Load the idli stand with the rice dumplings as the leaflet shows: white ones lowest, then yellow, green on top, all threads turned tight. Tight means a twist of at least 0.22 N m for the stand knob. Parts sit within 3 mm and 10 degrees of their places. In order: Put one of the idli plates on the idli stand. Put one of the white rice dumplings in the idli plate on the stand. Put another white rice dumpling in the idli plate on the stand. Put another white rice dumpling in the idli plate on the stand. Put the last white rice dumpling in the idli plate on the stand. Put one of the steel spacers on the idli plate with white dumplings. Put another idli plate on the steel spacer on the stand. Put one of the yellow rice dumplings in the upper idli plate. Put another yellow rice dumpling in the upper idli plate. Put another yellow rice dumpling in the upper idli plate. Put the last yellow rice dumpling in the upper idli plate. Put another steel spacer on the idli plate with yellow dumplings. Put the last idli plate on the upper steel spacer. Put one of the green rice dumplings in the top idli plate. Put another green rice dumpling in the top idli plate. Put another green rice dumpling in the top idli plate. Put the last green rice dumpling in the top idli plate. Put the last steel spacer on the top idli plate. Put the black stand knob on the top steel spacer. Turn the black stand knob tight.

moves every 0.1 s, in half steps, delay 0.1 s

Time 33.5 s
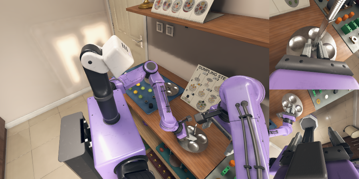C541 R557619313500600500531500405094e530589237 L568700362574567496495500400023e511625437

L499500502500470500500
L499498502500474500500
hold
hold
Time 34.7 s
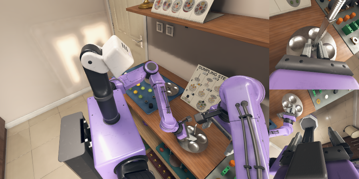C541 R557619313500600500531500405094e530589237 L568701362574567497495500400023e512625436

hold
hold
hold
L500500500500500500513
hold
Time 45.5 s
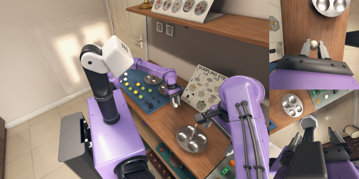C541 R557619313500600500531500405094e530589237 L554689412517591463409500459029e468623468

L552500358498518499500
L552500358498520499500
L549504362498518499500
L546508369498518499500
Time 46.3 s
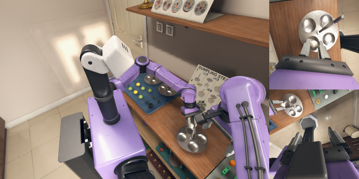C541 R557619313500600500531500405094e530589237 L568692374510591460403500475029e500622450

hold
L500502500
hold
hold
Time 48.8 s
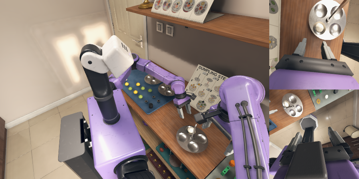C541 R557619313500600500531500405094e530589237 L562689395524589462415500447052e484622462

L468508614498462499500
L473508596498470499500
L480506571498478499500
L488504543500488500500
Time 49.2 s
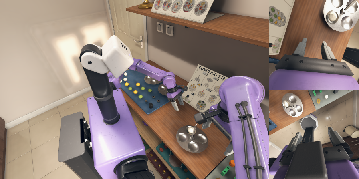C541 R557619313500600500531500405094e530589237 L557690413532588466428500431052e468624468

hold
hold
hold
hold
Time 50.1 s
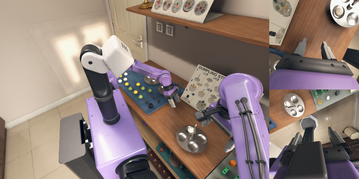C541 R558619317500600500536500407094e533589240 L552690421535589470434500425052e459624469

L497502505500498500500 B500500562
L496500502 B500500557
B500500546
L501498496500500500500 B500500528
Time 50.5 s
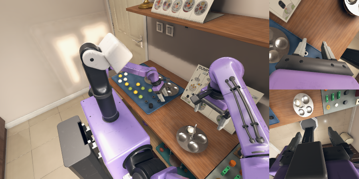C541 R559619337500600500551500414094e548589255 L535691438540589476449500414052e436624468

R502500494
L505500496
L504500498
hold
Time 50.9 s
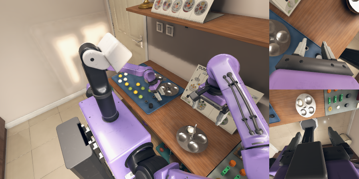C541 R559619339500600500554500416094e552589260 L532690440541588477451500413052e429624467

hold
hold
L496500519500494500500
L492500543501486498500
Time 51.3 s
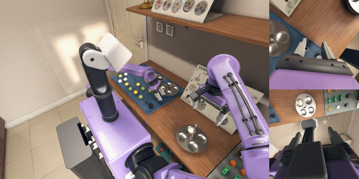C541 R559619339500600500554500416094e551589259 L532690440541588477451500413052e429624467

L485500577499476497500
L478500606499468497500
L473500627499464497500
L471500638499464497500
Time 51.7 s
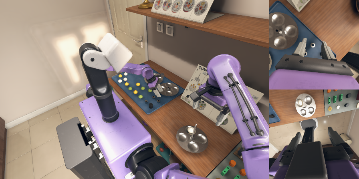C541 R559619339500600500554500416094e551589259 L530690452544588483463500407052e425625467

L468500641502464497500
L466500641502464497500
L463500642502464497500
L460500642499462497500
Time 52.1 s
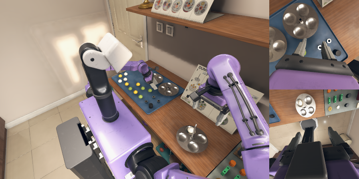C541 R559619339500600500554500416094e551589259 L525690475549587492483501402052e418627466

L456500642499460497500
L454502641499458497500
L450502640502456497500
L446502638502454497500
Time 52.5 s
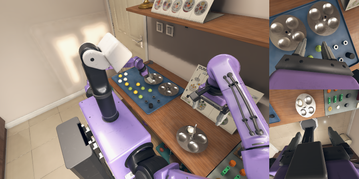C541 R559619339500600500554500416094e551589259 L518690498551586503505500400052e414628465

L441502634502454497500
L437504629501452496500
L433504622501450496500
L432504613501450496500
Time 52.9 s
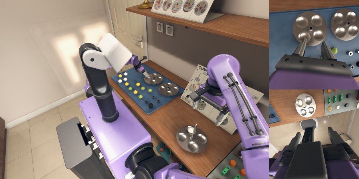C541 R559619339500600500554500416094e551589259 L509691519550585516530500405052e413628464

L430504602502450497500
L426504593504450498500
L424506581504450498500
L421506572505450496500
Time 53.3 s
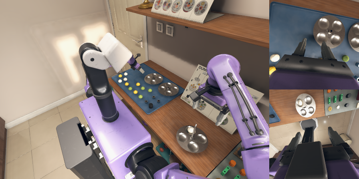C541 R559619339500600500554500416094e551589259 L497692536545584530556500417052e412629464

L414508565505452496500
L401508563504452498500
L388508564504452498500
L378512564504452498500
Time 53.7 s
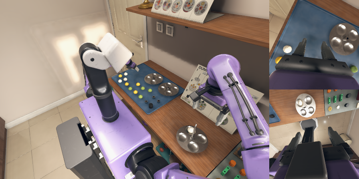C541 R559619339500600500554500416094e551589259 L483693547537583543576500435052e408630463

L376514563504456498500
L383518558504460498500
L409524544503468499500
L441530530503478499500
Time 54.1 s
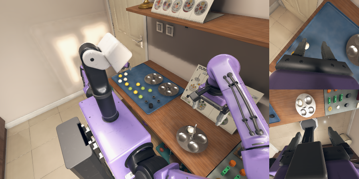C541 R559619339500600500554500416094e551589259 L463695557526581552590500455052e403632461

L470524516
hold
L496504502
hold
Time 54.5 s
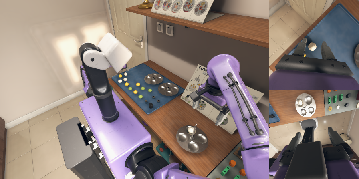C541 R559619339500600500554500416094e551589259 L458699560522581555592500462052e403632461

hold
hold
L500516500
L500530500
L498544499497500501500
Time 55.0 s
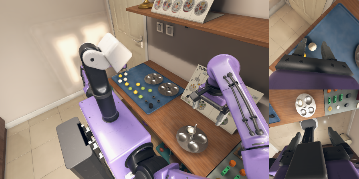C541 R559619339500600500554500416094e551589259 L457700560522581555592500462052e403632461

L498548499
L498546499
L501542498
L500528500
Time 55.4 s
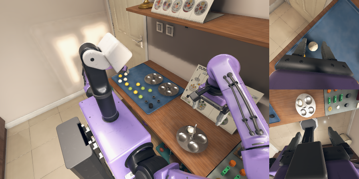C541 R559619339500600500554500416094e551589259 L457708560522581554592500462052e406632462

hold
hold
L498500499500500500497
L498500499500500500496
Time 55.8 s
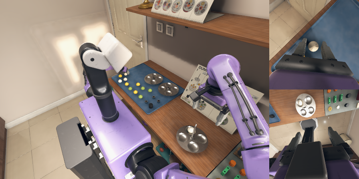C541 R559619339500600500554500416094e551589259 L458710560522581554592500462049e408633463

L500500500500500500497
hold
L500500500500500500497
hold
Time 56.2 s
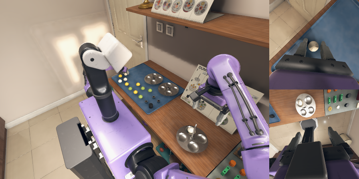C541 R559619339500600500554500416094e551589259 L457711560522581554592500462043e408633463

L498500499500500500497
hold
L500498500500500500497
hold
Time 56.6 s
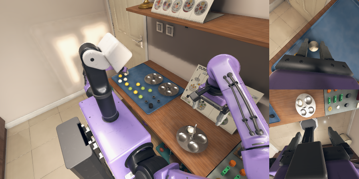C541 R559619339500600500554500416094e551589259 L457711560522581554592500462037e408633463

L500498500500500500497
hold
hold
L501500498500500500497
hold
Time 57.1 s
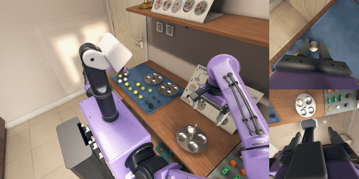C541 R559619339500600500554500416094e551589259 L457710560522581554592500462034e408633463

hold
L500500500500500500497
hold
hold
L500480500
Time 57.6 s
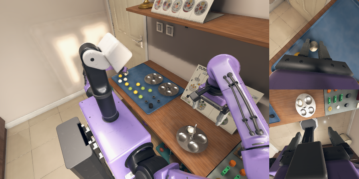C541 R559619339500600500554500416094e551589259 L457711560522581554592500462032e408633463

L501456498500500500497
L508424488501502498500
L518406471500504500500
L538414441500510500500
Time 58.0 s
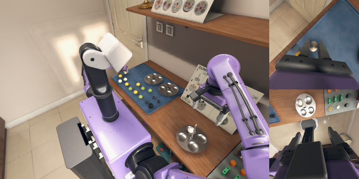C541 R559619340500600500554500416094e551589259 L458703559523581554592500461030e405632462

L559436412500516500500
L572462389500520500500e449510472
L578478379500522500500
L579486375500522500500
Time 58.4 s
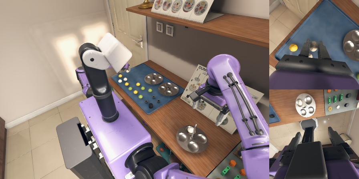C541 R559619339500600500554500416094e551589259 L467693545527581552589500454030e396634457

L580488373500524500500
L581490371500524500500
L583490373500524500500
L581490371498524499500
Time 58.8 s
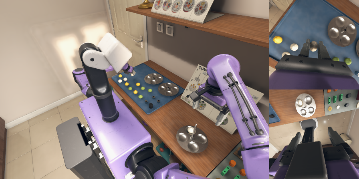C541 R559619339500600500554500416094e551589259 L480691525533581549582500443030e392635454

L581490371497524501500
L580490370497524501500
L578490369499524502500
L575492367500524500500
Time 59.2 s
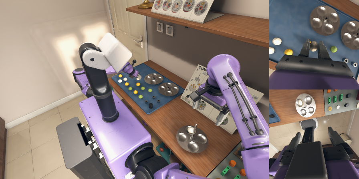C541 R559619339500600500554500416094e551589259 L493689505539581544574500433030e392635454

L572492367500524500500
L569492365498522499500
L568492367498522499500
L564492365498524499500
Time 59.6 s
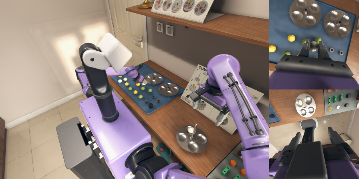C541 R559619339500600500554500416094e551589259 L504688483544581538565500424030e396634457

L563494363500524500500
L560494364500524500500
L558496363499522502500e583480535
L554496362499522502500
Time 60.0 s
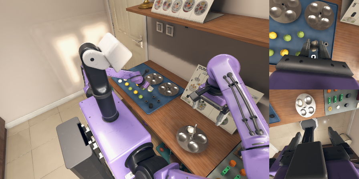C541 R559619339500600500554500416094e551589259 L515687461549581532555500416030e405630462

L553496359500522500500
L552496358498524499500
L549498359498524499500
L546498359498522499500e625480509
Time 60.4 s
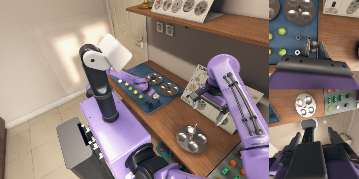C541 R559619339500600500554500416094e551589260 L524686439552581526544500410030e422627466

L544498358500522500500e638484498
L543498357500522500500
L541498356500522500500
L539498355498522499500
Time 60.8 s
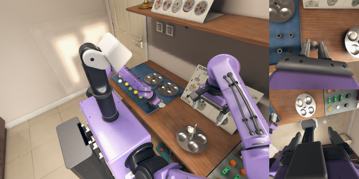C541 R559619339500600500554500416094e551589259 L531686416555581520533501405030e443623467

L539500355498522499500
L537500355498524499500
L538500356500524500500
L538498356500524500500
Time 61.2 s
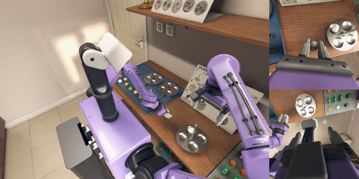C541 R559619339500600500554500416094e551589259 L537686392557581512521500402030e467621460

L538500356500522500500
L538500356498522499500
L542500359498522499500
L556502366498524499500
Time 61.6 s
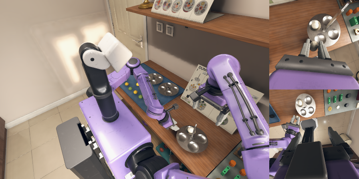C541 R559619339500600500554500416094e551589259 L544686369558581506509501400030e486621446

L575504381498526499500
L595514412498526499500
L606522445498524499500
L589534474
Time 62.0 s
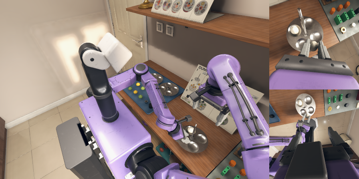C541 R559619339500600500554500416094e551589259 L556687350558581497495500400030e497624431

L562538492498510499500
L532532500
hold
hold
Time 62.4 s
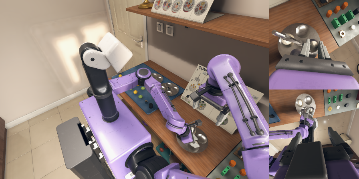C541 R559619339500600500554500416094e551589259 L566693348558581494489500401030e500630427

hold
hold
hold
hold
L500514500
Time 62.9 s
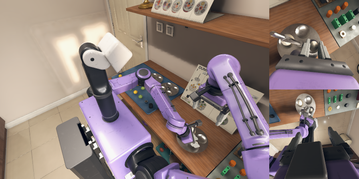C541 R559619339500600500554500416094e551589259 L566693348558581493489500401030e500631427

L500528500
L500540500
L500540500
L500532500
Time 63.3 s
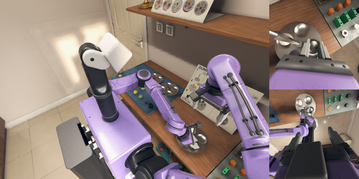C541 R559619339500600500554500416094e551589259 L566698348558581493489500401030e500633426

L500524500502500501513
L500514500
hold
hold
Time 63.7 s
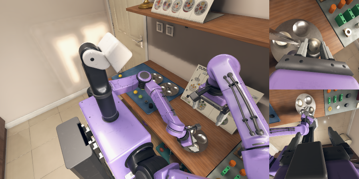C541 R559619339500600500554500416094e551589259 L566701348558581494489500401043e501635425

L499498502
L499480502
L498456499
L494428481
L485414465
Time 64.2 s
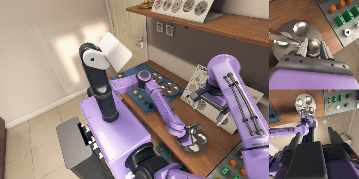C541 R559619339500600500554500416094e551589259 L566699348558581494489500401043e500634426

L467424463
L451448483501500503503
L443474533501500506500
L445488586
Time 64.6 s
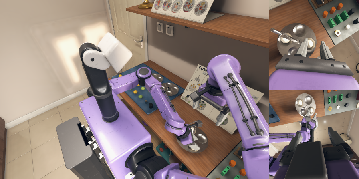C541 R559619339500600500554500416094e552589259 L562687344558581494489500401046e501627424

L449496623499500504500
L451500638
L451500641499500504500
L451502641
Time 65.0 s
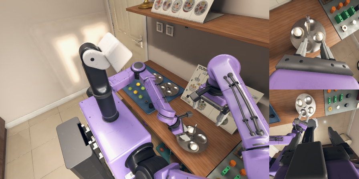C541 R559619339500600500554500416094e552589259 L553685359556583494489500401046e492624439

L452502640501500506500
L451502641502500504503
L453502642502500504500
L450502643502500504500e358508565
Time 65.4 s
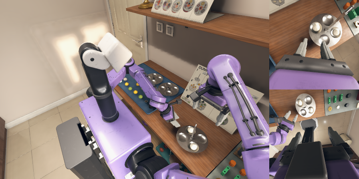C541 R559619339500600500554500416094e552589259 L546685382554584494489500401049e474624456

L448504642501500506500e352512553
L447504641
L446504638
L442504637499498504503
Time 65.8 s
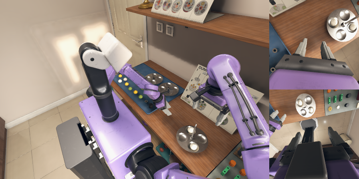C541 R559619339500600500554500416094e551589259 L538686405553585494488500401049e450625466

L440504636
L439506635
L437506634502500504500
L435506633502500504500
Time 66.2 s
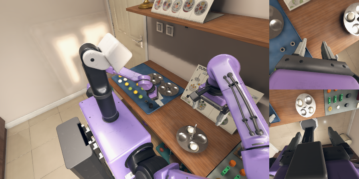C541 R559619339500600500554500416094e551589259 L528686427551586494489500401052e426627467

L432508633501500506500
L431508632
L427510630499500504500
L426510629
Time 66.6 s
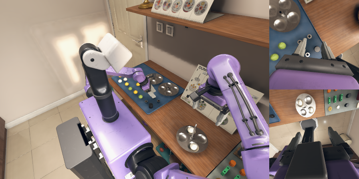C541 R559619339500600500554500416094e551589259 L517687448549587494489500401052e408630463

L424510625502500504500
L423510626502500504500
L420510622502500504500
L418512623e469502481
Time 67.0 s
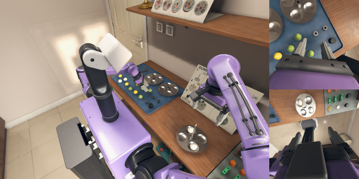C541 R559619339500600500554500416094e551589259 L505689469548588495489500401052e397633457

L416514622501500506500
L414514621
L413512620
L413512620501498503500
